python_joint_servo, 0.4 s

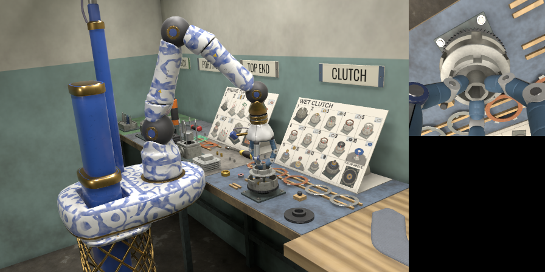R joints 49 11 11 126 1 41 -72, 341 -215 115, 5 2 -100, 84 54 5, 20, tips 0 -19 146, 16 9 145, -15 9 146. Torso joints 514. Base. Camera -453 -1221 580, 48 84 -27, 86 -51 -8
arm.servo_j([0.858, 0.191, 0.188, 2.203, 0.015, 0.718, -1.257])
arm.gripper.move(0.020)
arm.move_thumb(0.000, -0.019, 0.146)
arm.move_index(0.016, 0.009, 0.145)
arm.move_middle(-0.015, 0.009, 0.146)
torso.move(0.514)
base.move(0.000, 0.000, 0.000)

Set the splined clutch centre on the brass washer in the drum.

arm.servo_j([0.855, 0.209, 0.186, 2.219, 0.010, 0.685, -1.253])
arm.gripper.move(0.005)
arm.move_thumb(0.000, -0.004, 0.139)
arm.move_index(0.000, -0.003, 0.135)
arm.move_middle(0.002, -0.001, 0.136)
